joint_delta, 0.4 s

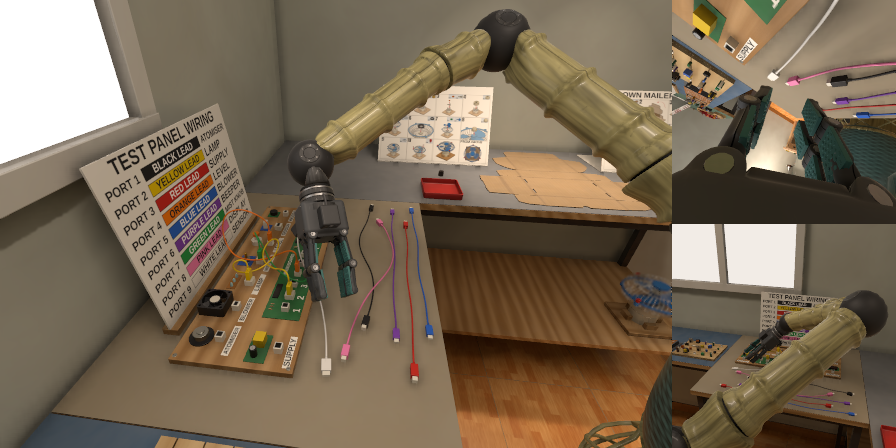R joints 130 41 39 103 -10 -60 71, 678 -116 84, -31 68 -67, -84 -52 -14, 40. Torso joints 457. Camera 600 305 462, 15 -85 -51, -98 -17 0

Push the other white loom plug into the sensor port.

R417497543515632577540500
